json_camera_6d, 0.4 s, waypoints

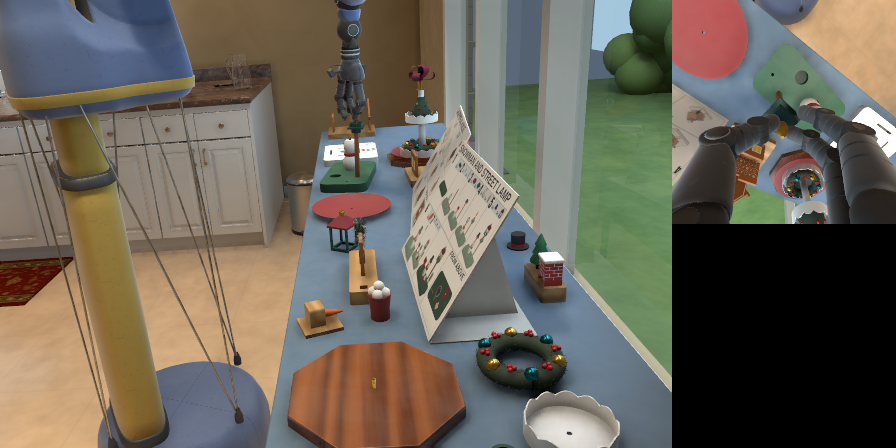R 54 -358 1901, 5 92 40, -49 -32 81, 14, tips 0 -16 175, 15 26 179, -15 13 177. Base. Camera 570, -8 -93 -35
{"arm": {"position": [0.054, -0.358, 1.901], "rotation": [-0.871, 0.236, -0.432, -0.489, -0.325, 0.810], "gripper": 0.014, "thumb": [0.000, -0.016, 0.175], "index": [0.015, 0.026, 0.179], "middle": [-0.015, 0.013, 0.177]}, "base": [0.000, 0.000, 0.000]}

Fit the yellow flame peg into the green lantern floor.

{"arm": {"position": [0.054, -0.350, 1.904], "rotation": [-0.871, 0.234, -0.433, -0.489, -0.324, 0.810], "gripper": 0.000, "thumb": [0.000, -0.010, 0.173], "index": [0.015, 0.026, 0.179], "middle": [-0.015, 0.005, 0.174]}, "base": [0.000, 0.000, 0.000]}
